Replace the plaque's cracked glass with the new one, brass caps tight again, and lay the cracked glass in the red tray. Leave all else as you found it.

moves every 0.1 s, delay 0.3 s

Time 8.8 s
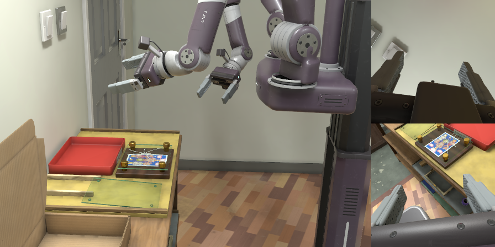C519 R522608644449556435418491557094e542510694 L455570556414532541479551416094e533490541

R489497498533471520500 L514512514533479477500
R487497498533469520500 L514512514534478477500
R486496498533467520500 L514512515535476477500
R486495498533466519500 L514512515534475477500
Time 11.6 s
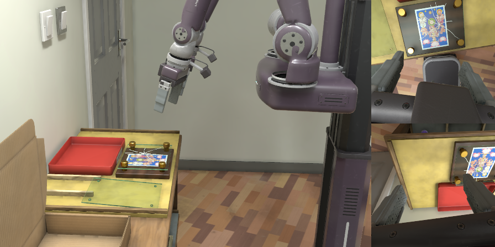C519 R492600637473596497511500401094e547487643 L485600588474596510537500593094e531484570

B492518526
L501499501
hold
hold
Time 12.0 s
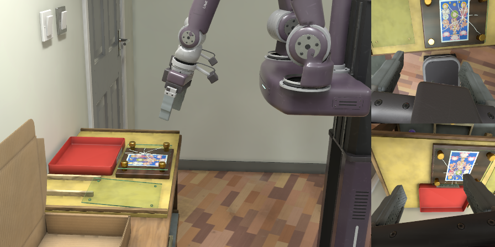C519 R492599617473596495520500402094e546487630 L489600568473596508529500596094e537484556

hold
hold
hold
hold
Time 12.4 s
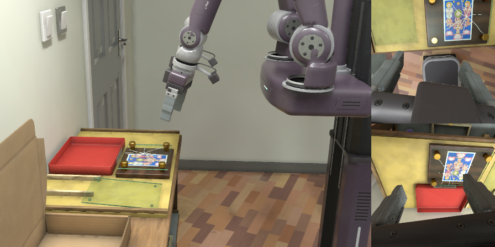C519 R491600618473596494520499402094e546487628 L489600569474596507528500596094e538484554

hold
hold
hold
R501501500 L501501500
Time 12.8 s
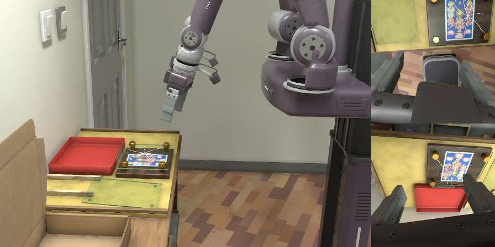C519 R492600616473596494521500402094e546487628 L490600567473596508528500596094e538484554

R502507499e500508500 L502507499e500508500
R501515499e500517500 L501515499e500516500
R501522500e499522500 L501522500e499522500
R501525500e497523499 L501525500e497524501
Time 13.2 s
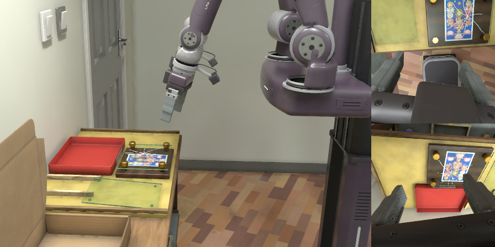C519 R491600617473596494520500402094e546487628 L489600568473596508528500596094e537484554

R501524500e498523500 L501524500e498523501
R501519500e501520500 L501519500e501520500
R502512500e505516501 L502512500e505516499
hold
